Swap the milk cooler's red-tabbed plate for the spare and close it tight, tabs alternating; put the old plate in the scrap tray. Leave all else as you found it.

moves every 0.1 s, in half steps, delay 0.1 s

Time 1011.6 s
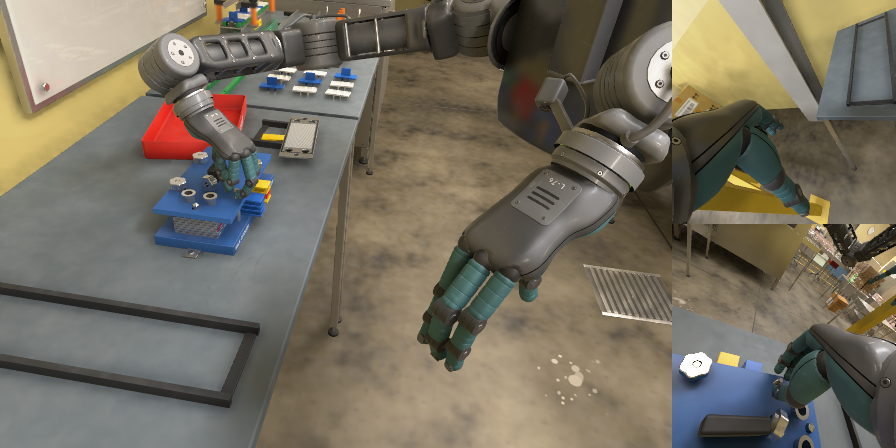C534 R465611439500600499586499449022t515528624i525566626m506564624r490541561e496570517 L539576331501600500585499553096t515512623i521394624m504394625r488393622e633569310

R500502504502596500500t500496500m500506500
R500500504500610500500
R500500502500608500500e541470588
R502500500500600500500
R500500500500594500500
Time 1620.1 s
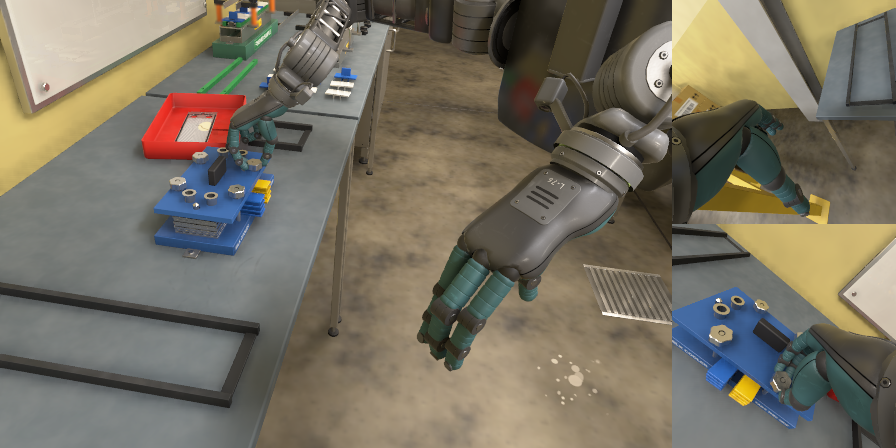C534 R468611465500600499400500505017t505530623i525562625m507563625r490543556e515552553 L539576331501600500585499552096t515512623i521394624m504394625r488393622e634569310

hold
R500502498500498500500t523537482i495481492
R500502498500486500500t523533485i495483493m498484492
R500502498500472500500t523531487i495484494m498486493
R502500496498464500500t520529488i497485494m498490495
R501500490498464500500t512522493i498488496m499497499
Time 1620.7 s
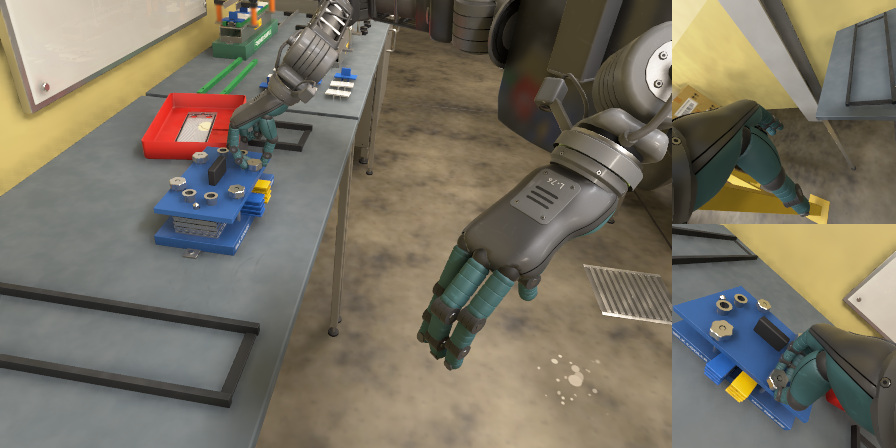C534 R468611466500600500400500495016t513529624i524564625m506557622r490543556e518551555 L539576332501600500585499552096t515512623i521394624m504394625r488393622e634569310

R501502488498476500500t501507499i500495499m500501501
R501502488498488498500t496499500i501499500m501503501
Rt496497500i501502500m501506501
R503502490500498500500t497496499i500504500m501507501
R505502493t501491499i500511499m501514501r500498504
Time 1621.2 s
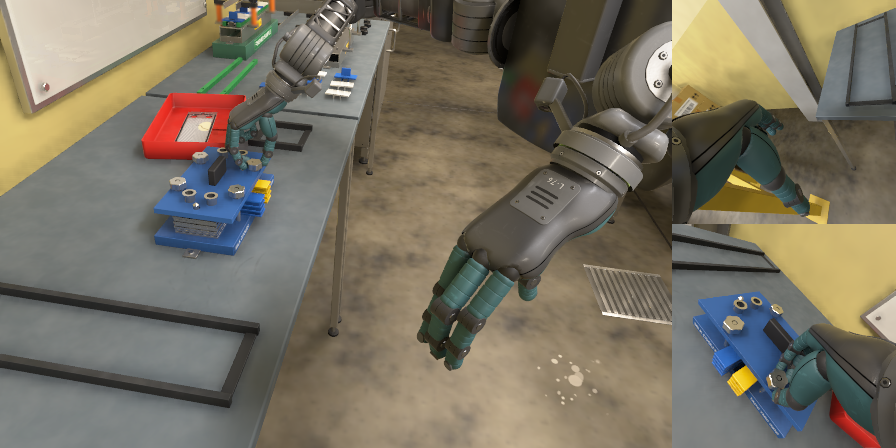C534 R468611466500600500403500477022t512526624i523566626m506559623r490543556e521550558 L539576332501600500585499553096t515512623i521394624m504394625r488393622e634569310

Rt503491500i500510500m501515502r500497506
Rt503495500i500509500m500513501r500497507
R498496500500498500500t502501501m500503501r500499506
R498474498500490500500i500503500m499498500r500500504
R493452495500478500500i501497500r500500503
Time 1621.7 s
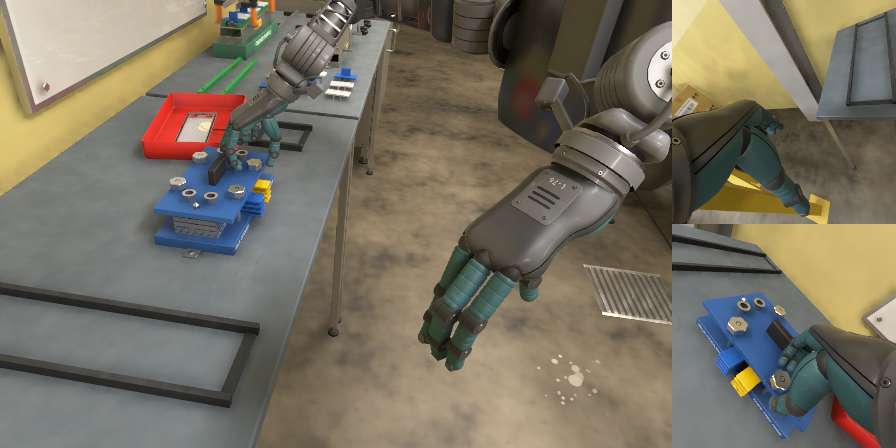C534 R468611465500600500403500476044t514518624i523578625m507577625r490540563e521550558 L539576331501600500585499553096t515512623i521394624m504394625r488393622e634569310

R480446486498454500500t500502500i500495500m500498500
R467454478498432500500t500501500i500494500
R458470473498422500500i500497500
R456486469498418500500
R458496471498418500500
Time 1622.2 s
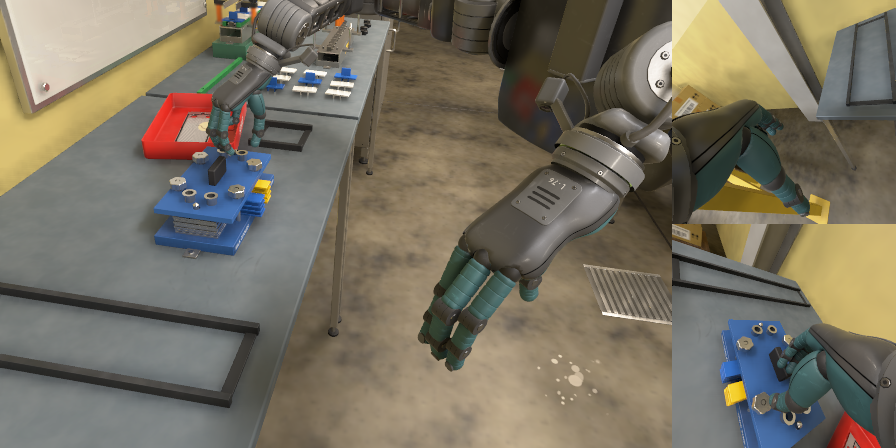C534 R463600461500600500423500436038t515521625i524573625m507573625r490540566e522549559 L539576331501600500585499553096t515512623i521394624m504394625r488393622e634569310

R460498472498420502500
R462500472498420502500e448504452
R462500472500418502500e440502439
R462498472500418502500
R462500472500418500500
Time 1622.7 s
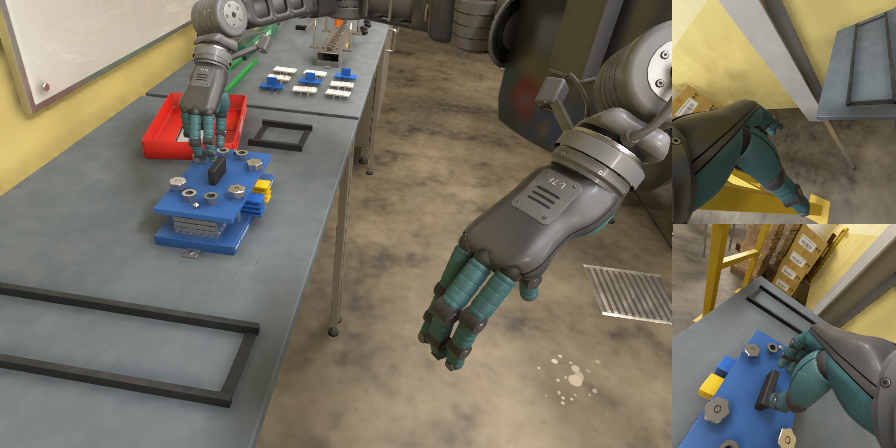C534 R452599453500600500487500401038t515520625i524573625m507573625r490540566e509550547 L539576331501600500585499553096t515512623i521394624m504394625r488393622e634569310

R460502471498418500500
R458506471498418502500
R458516471500420502500e448508369
R461528474500426502500e460502366
R474532483500444502500
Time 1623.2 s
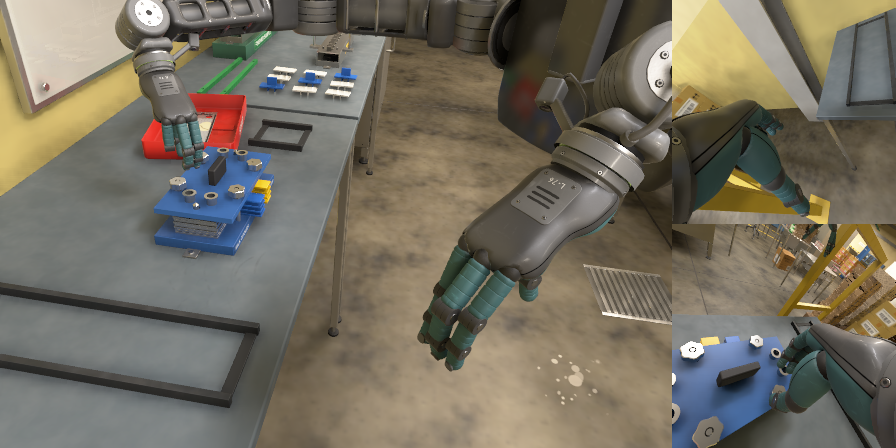C534 R442601446501600500558499419038t515520625i524573625m507573625r490540566e494554518 L539576331501600500585499553096t515512623i521394624m504394625r488393622e633569310

R489530493502464502500
R496520502502484502500
hold
R498500502500500500500
hold
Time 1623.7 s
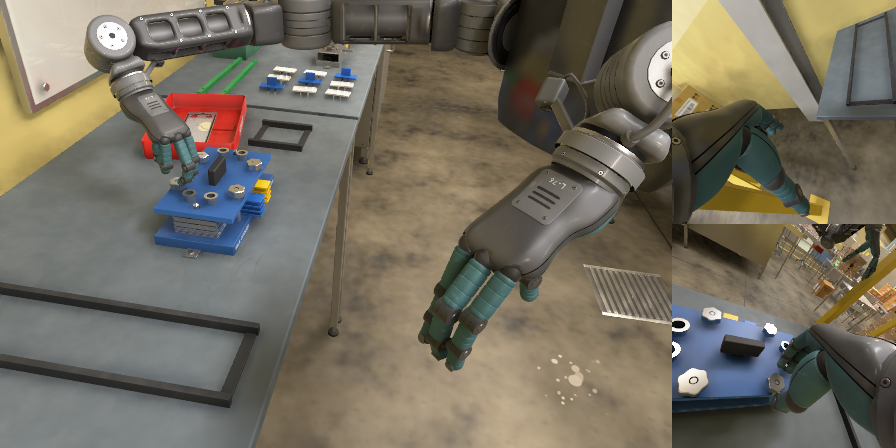C534 R439607443500600500580500440038t515520625i524573625m507573625r490540566e490555503 L539576331501600500585499552096t515512623i521394624m504394625r488393622e633569310

hold
R500510498
R500520498
R502522498
R502518498
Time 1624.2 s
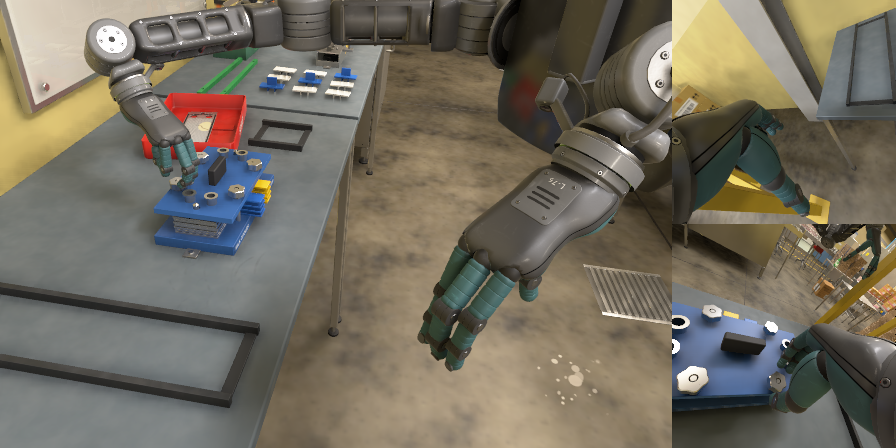C534 R438609443500600500580500440038t515520625i524573625m507573625r490540566e490556502 L539576331501600500585499553096t515512623i521394624m504394625r488393622e633569310

R500512500
hold
hold
Rt500505500i500495500m499497501
hold
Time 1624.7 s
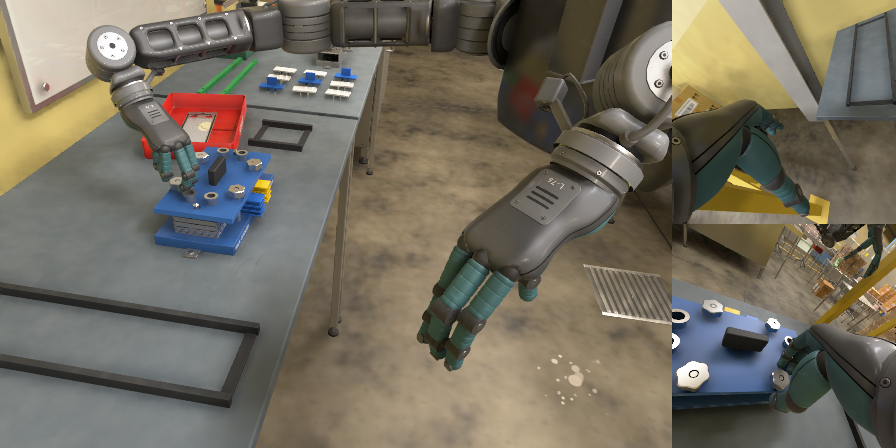C534 R438610443501600499580499440036t515521625i524573625m507571624r490540566e491557502 L539576331501600500585499552096t515512623i521394624m504394625r488393622e633569310

R502506498502500502500t500505500i500495500m500497501
Rt500505500i500495500m500496501
Rt500505500i500495500m500496500
Rt500505500i499500500m500495500
Rt500500499i499501500m500494500
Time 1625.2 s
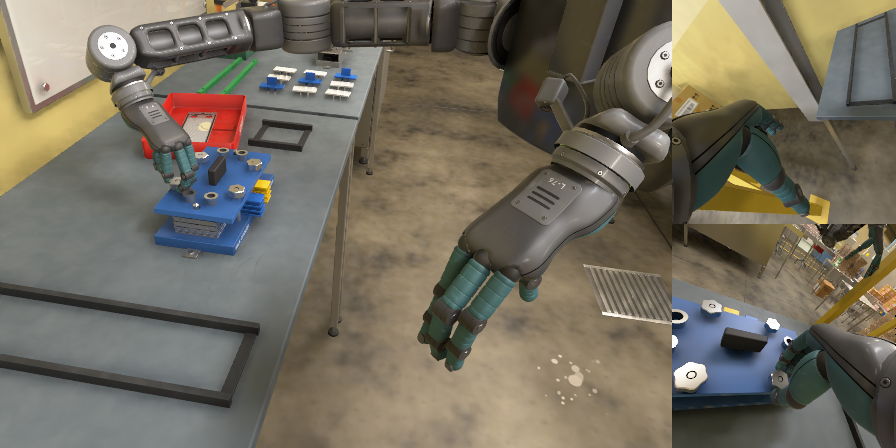C534 R438610443500600499580500440024t515527625i524567626m507566625r490540566e491557502 L539576331501600500585499553096t515512623i521394624m504394625r488393622e633569310

Rt501507498i499495499m500498499
Rt501517495i499488497m499494497r500501498
Rt502526491i498484495m499491495r500500497
R502504504502508500500t503527490i498484495m499490495
R502504502502546500500m500490496r500500497
R502504502502588500500r500500497
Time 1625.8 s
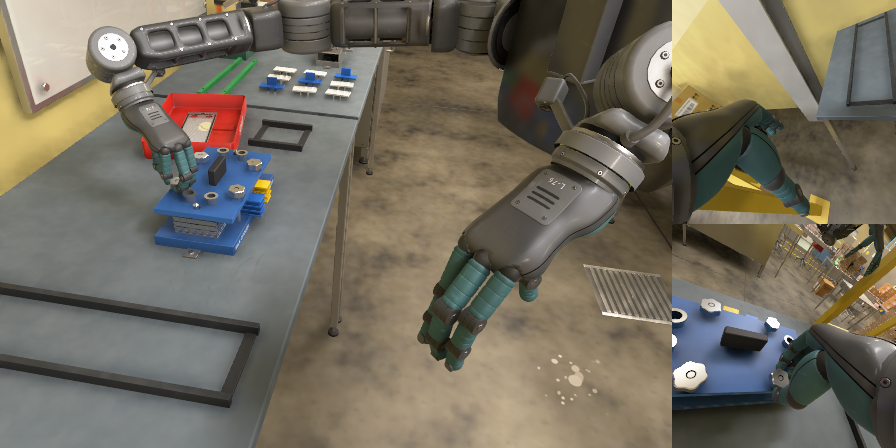C534 R438611443500600500578500438020t514530624i524566625m506563624r490540563e491557503 L539576331501600500585499553096t515512623i521394624m504394625r488393622e633569310

R502504504500608500500m500492497e531492623
R504504502498610500500t506525491r500500497
R504504502498602500500
R504504500498592498500
R504504498500584498500t509526490m500491496r500501498
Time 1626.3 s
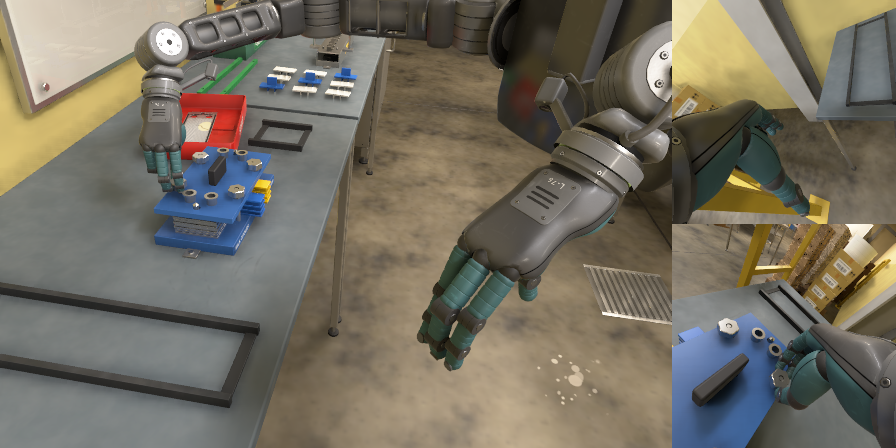C534 R438611443500600501503501400019t511530624i525566625m506563624r490540559e498555529 L539576331500600500585499552096t515512623i521394624m504394625r488393622e634569310

R504504498500580500500
R504504498500578500500t511526490r500501498e513480525
R504506498500576500500
R504506498500576500500
R503506496500578500500t513527491r499501499
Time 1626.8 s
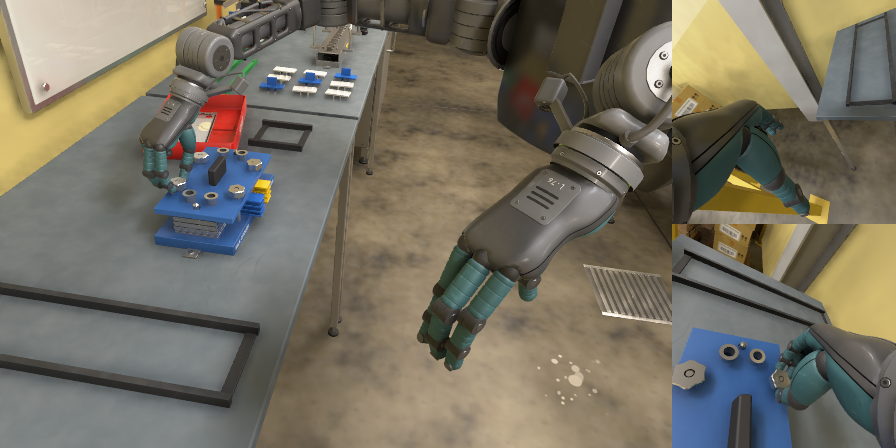C534 R438611444500600501436501423019t510530623i525565625m506563624r490542557e502551537 L539576332501600500585499552096t515512623i521394624m504394625r488393622e633569310

R503506496500586500500
R503506496502596500500
R502506496502606500500
R502506496502612500500t514527490m499491497r500501500
R500506496502614502500
